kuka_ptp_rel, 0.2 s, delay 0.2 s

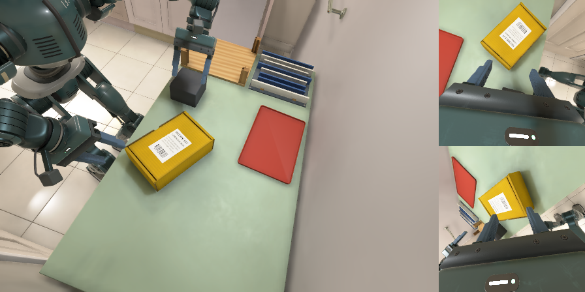R joints 114 63 -97 95 -67 71 -111, 524 -269 1052, 35 44 -83, -51 -66 -56, 60. L joints 102 25 -79 68 113 -80 -34, 570 41 1081, 10 -56 -82, -98 -18 0, 80. Torso joints 316. Base. Camera 827 -418 1554, -13 51 -85, 90 43 12

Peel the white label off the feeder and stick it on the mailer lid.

END
